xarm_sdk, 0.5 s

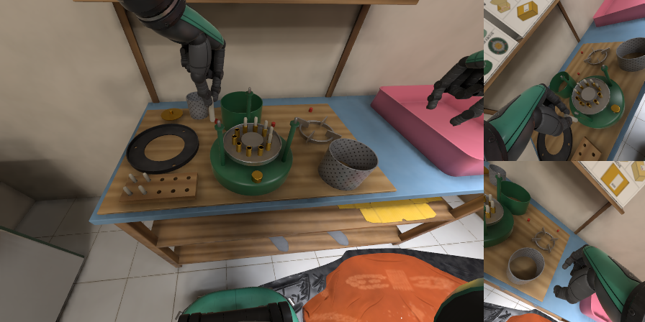R 400 -432 272, -1 0 -100, 100 -1 -1, 24, tips 15 20 125, 15 73 126, 7 43 74, -10 40 66, -21 39 59. L 449 18 291, -1 0 -100, -88 47 1, 0, tips 15 -35 124, 17 -55 126, 6 -45 63, -10 -42 56, -22 -42 51. Base. Head -6 40. Camera 148 -6 449, 66 -8 -75, -10 -100 2
right.set_servo_cartesian([400.5, -431.5, 271.9, -179.7, 0.1, 89.5])
right.set_gripper_position(210)
right.move_thumb(14.9, 19.7, 124.7)
right.move_index(15.2, 73.4, 125.9)
right.move_middle(6.6, 43.4, 74.0)
right.move_ring(-10.0, 40.2, 65.8)
right.move_little(-21.4, 39.1, 59.4)
left.set_servo_cartesian([448.8, 18.0, 291.2, 179.4, 0.0, -118.2])
left.set_gripper_position(0)
left.move_thumb(15.2, -35.4, 124.2)
left.move_index(17.1, -54.5, 126.1)
left.move_middle(6.4, -45.1, 62.7)
left.move_ring(-10.3, -42.5, 55.9)
left.move_little(-22.0, -41.9, 50.7)
base.move(0.0, 0.0, 0.0)
head.move(-5.7, 40.0)

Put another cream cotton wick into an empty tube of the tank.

right.set_servo_cartesian([400.7, -431.7, 271.9, -179.7, 0.0, 89.6])
right.set_gripper_position(209)
right.move_thumb(15.1, 19.4, 124.7)
right.move_index(15.2, 73.3, 125.8)
right.move_middle(6.6, 43.4, 74.2)
right.move_ring(-9.6, 39.8, 65.8)
right.move_little(-20.9, 39.1, 59.1)
left.set_servo_cartesian([469.5, -87.3, 239.5, 179.8, 0.3, -108.1])
left.move_thumb(16.2, -44.4, 121.4)
left.move_index(18.2, -45.7, 123.5)
left.move_middle(6.4, -45.1, 62.5)
left.move_ring(-10.6, -42.8, 55.9)
left.move_little(-21.4, -41.1, 51.1)
head.move(-5.8, 39.9)
